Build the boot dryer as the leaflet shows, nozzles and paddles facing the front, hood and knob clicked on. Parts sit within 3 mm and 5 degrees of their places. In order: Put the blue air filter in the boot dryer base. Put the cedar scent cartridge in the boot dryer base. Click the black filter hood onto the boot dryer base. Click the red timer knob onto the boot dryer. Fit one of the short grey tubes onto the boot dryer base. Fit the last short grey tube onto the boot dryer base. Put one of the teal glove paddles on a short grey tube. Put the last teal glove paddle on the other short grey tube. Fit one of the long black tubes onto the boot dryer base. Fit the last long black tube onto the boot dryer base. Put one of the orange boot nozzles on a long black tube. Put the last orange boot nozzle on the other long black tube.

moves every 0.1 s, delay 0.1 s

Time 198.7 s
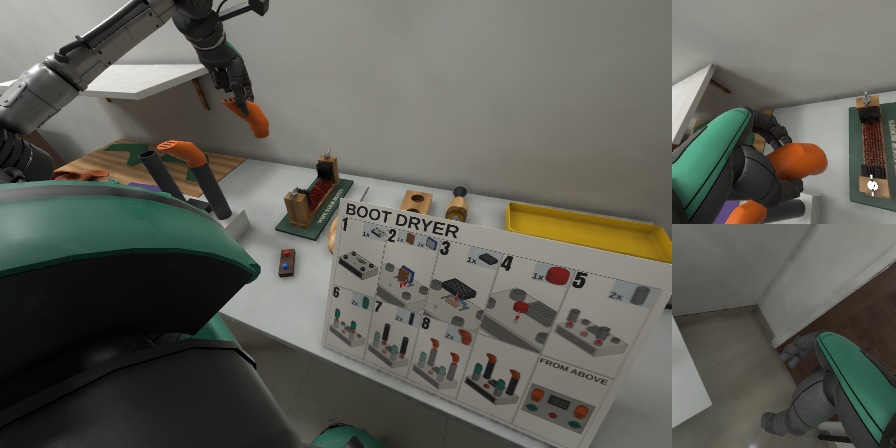C543 R637574223500600500599500516069t515505624i523588626m506588625r490540566l479539560e590534136 L438545400500600500523500403042t515483624i523427625m506426625r490457556l478458551e400525308 E546538

L444492504500486500500
L443493504500486500500
L443494504500486501500
L443495504500486501500
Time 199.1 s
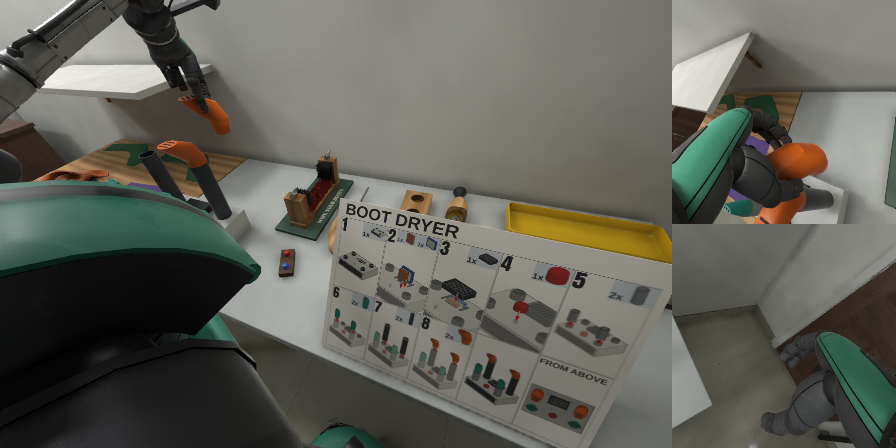C543 R637574223500600500599500516069t515505624i523588626m506588625r490540566l479539560e590534136 L417543402501600499540499408042t515483624i523427625m506426625r490457556l478458551e398523304 E546538

L444495504500486501500
L444496504500485501500
L444498504500485501500
L443501505501486500500
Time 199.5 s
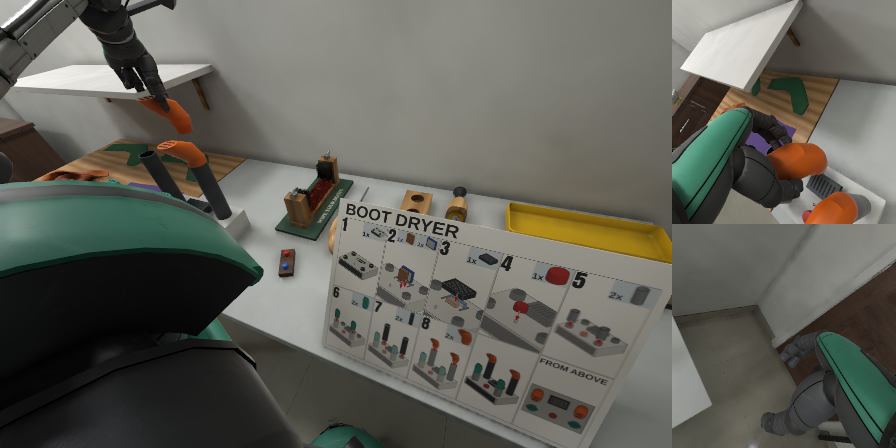C543 R637574223500600500599500516069t515505624i523588626m506588625r490540566l479539560e590534136 L393541404500600499558499419042t515483624i523427625m506426625r490457556l478458551e398522304 E546538

L444504505501486500500
L445507505500486501500
L450515504500487501500
L458522504500489501500
